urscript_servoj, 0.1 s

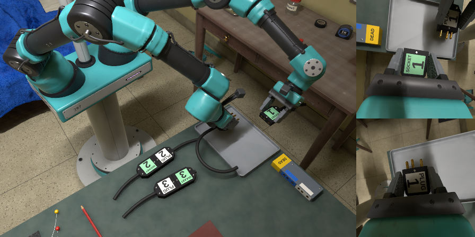R joints -27 59 83 35 27 95, 646 170 872, 11 65 -75, 99 -17 0, 54. L joints 7 57 55 20 78 68, 749 275 901, -11 -65 -75, -99 17 0, 55. Camera 973 -386 1621, -46 44 -77, 69 72 0
servoj([-0.4716, 1.0252, 1.4517, 0.6153, 0.4726, 1.6639]) # right
rq_move(108) # right
servoj([0.1302, 0.9964, 0.9590, 0.3518, 1.3659, 1.1933]) # left
rq_move(107) # left

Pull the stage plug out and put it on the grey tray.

servoj([-0.4740, 1.0443, 1.4462, 0.6155, 0.4650, 1.6655]) # right
rq_move(134) # right
servoj([0.1417, 1.0018, 0.9404, 0.3465, 1.3803, 1.1870]) # left
rq_move(134) # left
